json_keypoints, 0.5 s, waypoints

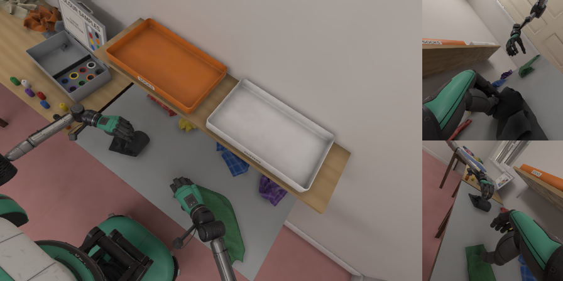R 430 -75 123, 12 32 -94, 32 88 34, 60, tips 15 9 124, 21 84 125, 4 85 125, -13 85 122, -28 86 110. L 493 250 65, 23 -71 -66, -20 63 -75, 0, tips 15 -40 125, 23 -55 127, 3 -53 127, -13 -47 121, -28 -49 109. Base. Camera 322 -179 978, 38 15 -91, 58 -81 11
{"right": {"points": [415.4, -113.0, 235.8, 417.3, -110.2, 109.3, 443.2, -39.6, 136.5], "thumb": [15.1, 9.5, 124.3], "index": [20.9, 84.2, 125.3], "middle": [4.1, 84.6, 125.5], "ring": [-12.5, 85.1, 122.0], "little": [-27.7, 86.4, 109.6]}, "left": {"points": [465.7, 335.0, 144.8, 491.3, 255.9, 57.8, 495.3, 243.2, 72.7], "thumb": [14.8, -40.5, 124.8], "index": [22.6, -54.9, 127.0], "middle": [2.9, -52.6, 126.8], "ring": [-12.7, -46.8, 121.2], "little": [-27.9, -49.3, 109.3]}, "base": [0.0, 0.0, 0.000]}

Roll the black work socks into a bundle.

{"right": {"points": [415.4, -113.0, 235.8, 417.3, -110.3, 109.3, 443.2, -39.6, 136.6], "thumb": [15.2, 9.3, 124.3], "index": [20.9, 84.4, 125.3], "middle": [4.2, 84.7, 125.5], "ring": [-12.5, 85.3, 122.1], "little": [-27.4, 86.1, 109.5]}, "left": {"points": [445.7, 358.3, 132.8, 478.9, 282.2, 45.5, 484.1, 270.0, 60.5], "thumb": [21.2, -85.2, 97.7], "index": [17.8, -23.7, 111.1], "middle": [5.2, -37.9, 118.6], "ring": [-12.7, -46.7, 121.1]}, "base": [0.0, -0.1, 0.000]}
